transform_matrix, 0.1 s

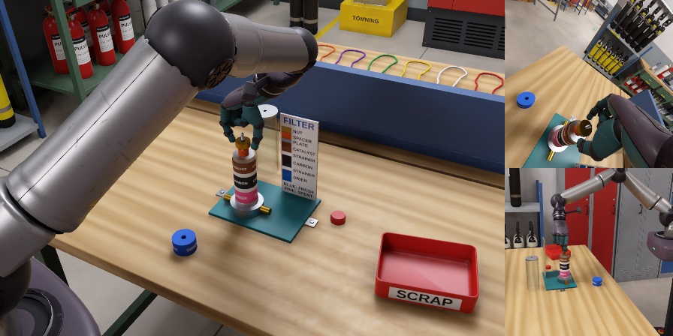R 606 113 182, 0 -1 -100, -15 99 -1, 24, tips 16 19 124, 15 74 125, 6 44 66, -10 41 59, -22 40 53. Base. Camera -23 -532 762, 58 57 -59, 68 -73 -5
matrix: -0.988 -0.154 0.002 0.606 -0.154 0.988 -0.008 0.113 -0.001 -0.008 -1.000 0.182; gripper: 0.024; thumb: 0.016 0.019 0.124; index: 0.015 0.074 0.125; middle: 0.006 0.044 0.066; ring: -0.010 0.041 0.059; little: -0.022 0.040 0.053
base: 0.000 0.000 0.000

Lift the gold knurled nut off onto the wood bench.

matrix: -0.860 0.510 0.000 0.605 0.510 0.860 0.001 0.110 0.000 0.001 -1.000 0.182; gripper: 0.025; thumb: 0.016 0.020 0.124; index: 0.015 0.075 0.125; middle: 0.006 0.044 0.072; ring: -0.010 0.040 0.064; little: -0.022 0.040 0.057
